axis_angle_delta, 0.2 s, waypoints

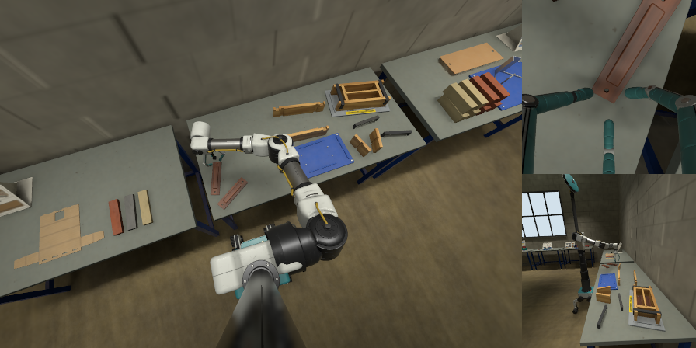R 594 96 66, 0 0 -100, 27 96 1, 50, tips 0 -31 200, 27 16 200, -27 15 200. Base. Camera 31 -19 1156, 34 -10 -93, -28 -96 0

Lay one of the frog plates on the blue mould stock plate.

position: -1.0 0.3 0.0; gripper: 5.0; thumb: 0.0 0.0 0.0; index: 0.0 -0.1 0.0; middle: 0.0 0.0 0.0
base: 0.0 0.0 0.0
